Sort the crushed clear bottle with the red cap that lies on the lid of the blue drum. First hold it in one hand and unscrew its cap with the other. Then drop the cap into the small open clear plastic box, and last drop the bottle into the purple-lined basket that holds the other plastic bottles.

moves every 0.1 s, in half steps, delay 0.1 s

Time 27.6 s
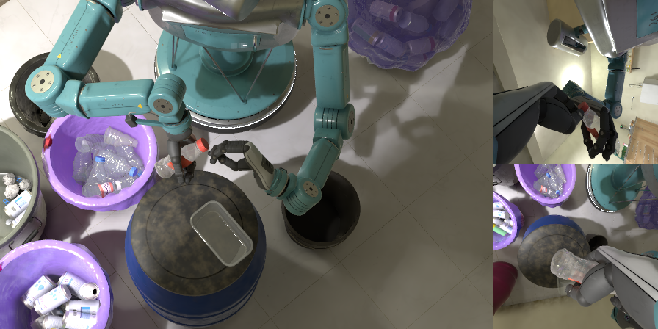C571 R481887376507546412529584546001t515536621i521561622m505542622e409866419 L497879386401516503512585449000t523447616i519442623m505454617e574919426

Rm501493497 L500500500508498501500t492513508i503499502m501492508
Rt500509498m501494497 Lt492511507i501502501m501494506
Lt497503503m500501502
L506500500504500499500t499508501i501500500m500492501
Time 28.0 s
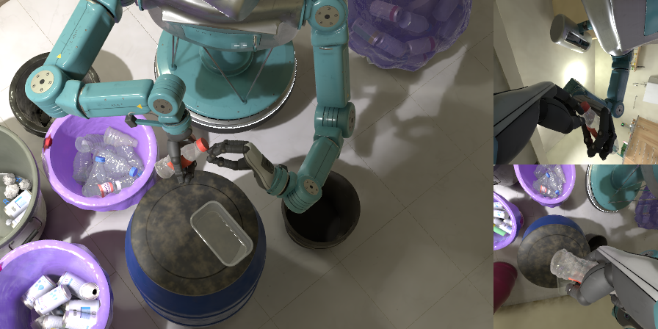C571 R481887376507547412529584546000t516537621i521559622m504541622e409866419 L498879386401516502513587453000t516459624i524441625m506448625e575920427

L523498499513498498500t500513500i500493500m500486500
L539496498524498497500t500518500i500487500m500481500
R499500502501506504500 L535496496530498497500t500518500i500485500m500483500
R497500501504512508500 L525496495535498496500i500489500
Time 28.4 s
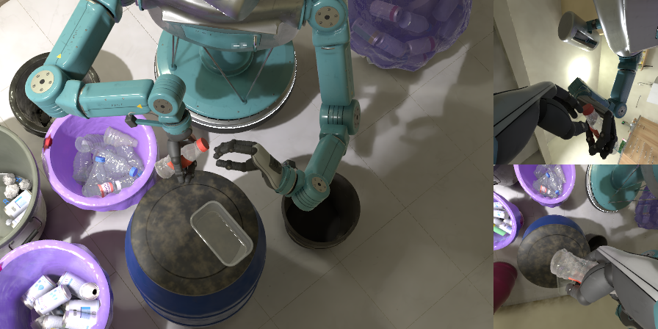C571 R481887376507547412529584546000t516537621i521559622m504541622e409866419 L503878385402517503515592464024t515472625i524433625m506433625e578921429

R499498504505516512500 L516498497535498496500
R498500506506520514500 L511498497535498496500
R498500506508522515500i500493498m501495498e531466487 L507498498535498496500
R497500503508522515500e528454490 L505496497535498496500
